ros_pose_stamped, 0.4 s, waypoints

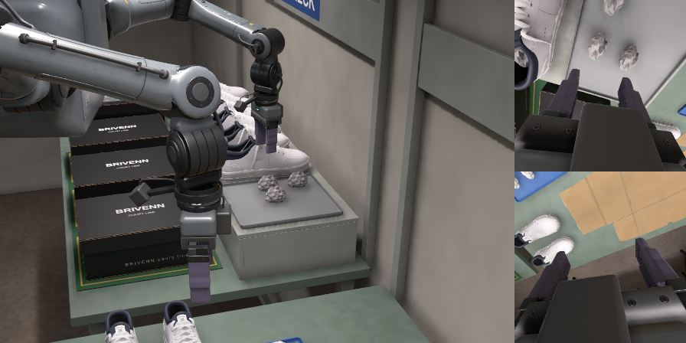R 332 -489 435, 0 0 -100, 0 -100 0, 94. L 466 392 288, 0 1 -100, 41 -91 0, 56. Base. Camera 391 -1358 1004, 3 91 -42, 100 -3 0
right_pose: {position: {x: 0.3316, y: -0.4891, z: 0.4350}, orientation: {x: 1.000, y: 0.000, z: 0.000, w: 0.001}}
right_gripper: {position: 0.0940}
left_pose: {position: {x: 0.4660, y: 0.3916, z: 0.2881}, orientation: {x: -0.978, y: -0.210, z: -0.001, w: 0.003}}
left_gripper: {position: 0.0562}
base: {forward: 0.0000, left: 0.0000, turn_left: 0.000}

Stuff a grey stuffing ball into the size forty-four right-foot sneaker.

right_pose: {position: {x: 0.3313, y: -0.4891, z: 0.4344}, orientation: {x: 1.000, y: 0.000, z: 0.000, w: 0.000}}
left_pose: {position: {x: 0.4881, y: 0.3374, z: 0.2344}, orientation: {x: -0.975, y: -0.224, z: 0.001, w: -0.002}}
base: {forward: 0.0001, left: 0.0000, turn_left: 0.000}
